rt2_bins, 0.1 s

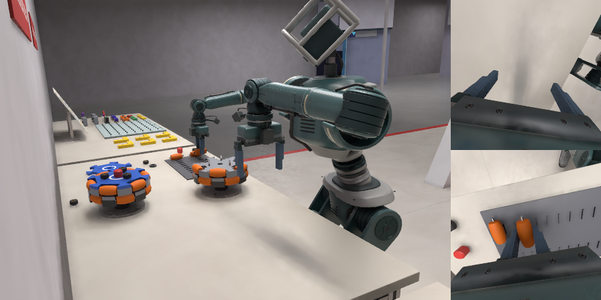R 410 -511 43, 0 1 -100, -28 96 1, 28. L 331 219 173, 0 -1 -100, -96 -27 0, 110. Base. Camera 587 1139 480, -17 -95 -26, -98 19 -4

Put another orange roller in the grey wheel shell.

0 123 144 136 129 128 145 255 128 128 128 128 128 128 0 128 128 128
